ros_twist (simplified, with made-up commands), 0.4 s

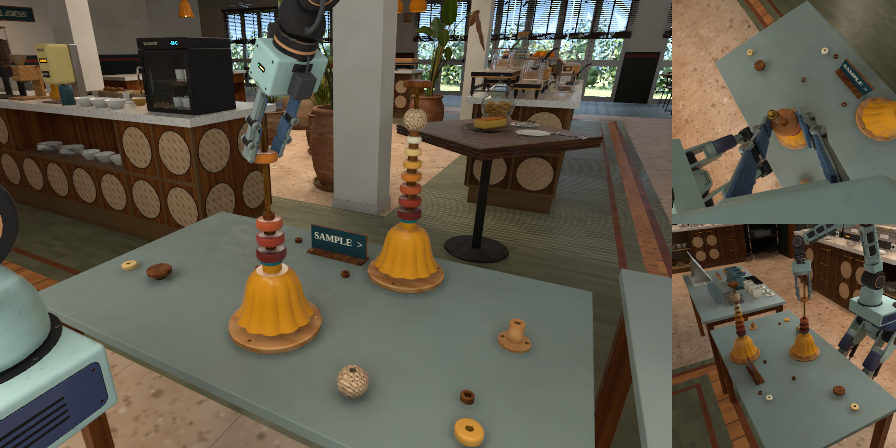R 481 -34 371, 16 48 -86, 94 -33 -1, 45. Base. Camera -106 -493 524, 81 44 -38, 48 -88 0

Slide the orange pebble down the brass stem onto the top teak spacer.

twist: {linear: {x: 0.000, y: 0.000, z: -0.180}, angular: {x: 0.00, y: 0.00, z: 0.00}}
gripper: {position: 0.036}
cmd_vel: {linear: {x: 0.000, y: 0.000}, angular: {z: 0.000}}
